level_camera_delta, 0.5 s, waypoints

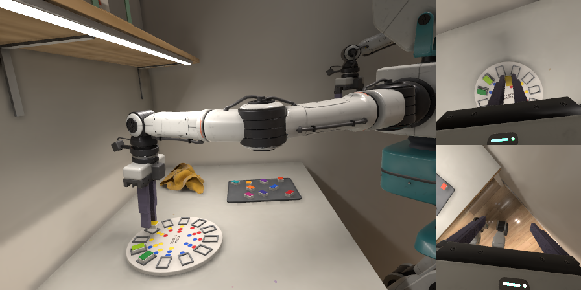R 535 169 1104, 0 100 0, 85 0 52, 128. L -209 328 641, -9 100 3, 25 -1 97, 19. Camera 1165, -2 21 98, 100 8 0

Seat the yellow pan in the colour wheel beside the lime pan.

R500500500500500500500 L473507483499485502494
